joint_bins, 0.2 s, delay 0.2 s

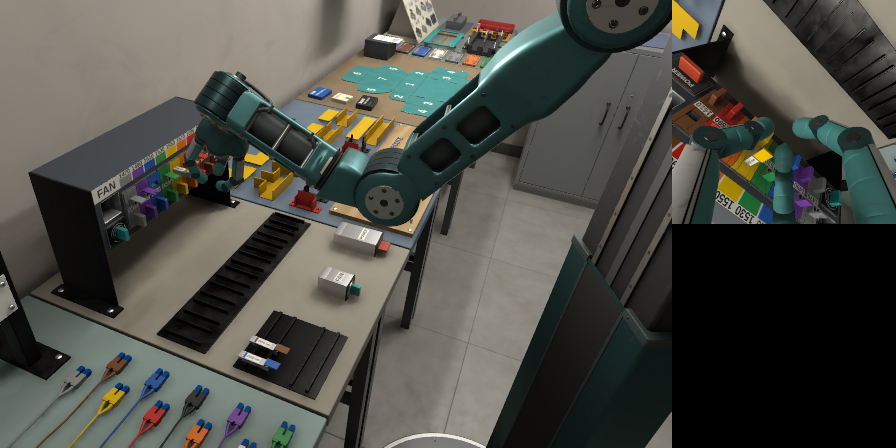R joints 19 29 87 -49 -89 -100, 548 -271 199, 27 -27 -92, 25 95 -20, 22, tips 0 -20 153, 16 9 152, -17 10 153. Torso joints 811. Base. Camera 395 551 684, -8 -81 -58, -100 4 7

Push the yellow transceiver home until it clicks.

128 133 118 127 132 134 39 128 128 128 128 128 128 128 128 128 128 128 128 128
